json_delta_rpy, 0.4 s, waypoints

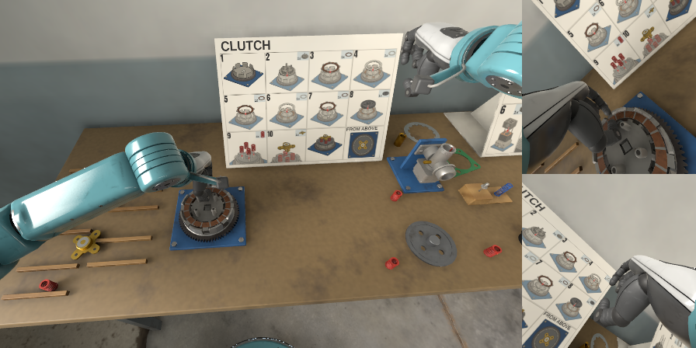R 576 -305 1052, 45 -5 -89, 89 -6 46, 18, tips 17 23 106, 17 70 108, 6 43 74. L 485 95 837, -8 -6 -99, -100 5 8, 5, tips 18 -32 107, 18 -59 108, 7 -45 63. Base. Camera 164 -5 1302, 61 -4 -79, -7 -100 0

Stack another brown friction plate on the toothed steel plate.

{"right": {"position": {"x": 0.8, "y": 0.0, "z": -0.2}, "rotation": {"roll": -0.1, "pitch": 0.9, "yaw": -0.1}, "grip": 0.20, "thumb": {"thumb_x": -0.3, "thumb_y": -0.5, "thumb_z": 0.0}, "index": {"index_x": -0.8, "index_y": 0.4, "index_z": -0.1}, "middle": {"middle_x": 0.0, "middle_y": 0.2, "middle_z": -0.2}}, "left": {"position": {"x": 0.4, "y": 0.7, "z": 0.8}, "rotation": {"roll": 0.5, "pitch": -0.3, "yaw": 0.3}, "grip": 0.11, "thumb": {"thumb_x": -0.1, "thumb_y": 3.2, "thumb_z": 0.1}, "index": {"index_x": -0.2, "index_y": -3.0, "index_z": -0.1}, "middle": {"middle_x": 0.0, "middle_y": 0.0, "middle_z": -0.1}}, "base": {"forward": -0.6, "left": 0.3, "turn_left": 0.0}}
